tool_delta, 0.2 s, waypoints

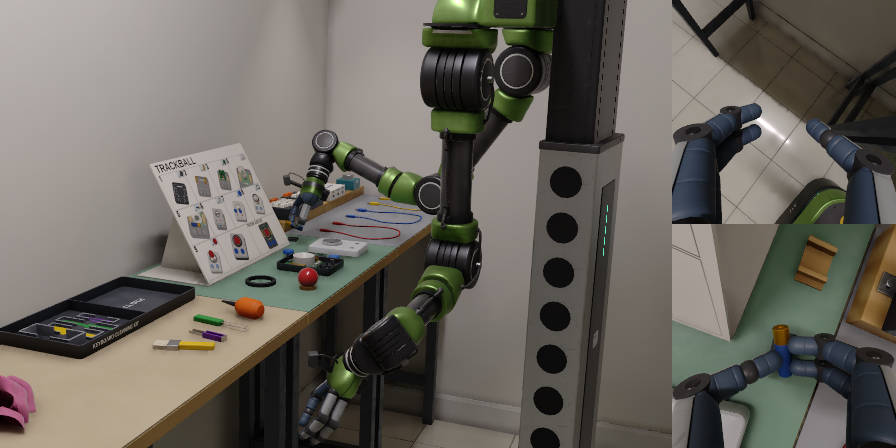R -100 540 2326, -40 91 12, -8 -16 98, 5, tips 0 -10 127, 12 12 131, -12 12 130. L -34 720 1484, -56 82 -11, -20 0 98, 44, tips 0 31 145, 12 -30 147, -12 -30 146. Base. Camera 1379, 1 22 98, 100 -2 0

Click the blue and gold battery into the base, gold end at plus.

R507484471476538433495t500509495i500489493m500490494 L500500500500500500501t500500500i500500500m500500500 B501500500
